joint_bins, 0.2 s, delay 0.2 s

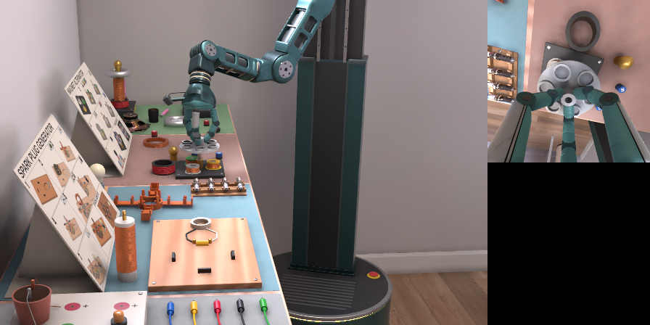R joints 45 28 83 29 -83 135, 467 -309 899, 0 0 -100, -100 -7 0, 17, tips 0 -17 152, 15 8 151, -14 8 151. Torso joints 720. Base. Camera 2322 259 1470, -92 -22 -31, -23 97 1

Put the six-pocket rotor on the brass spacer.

128 126 120 129 136 123 4 128 128 128 128 128 128 128 128 128 128 128 128 128
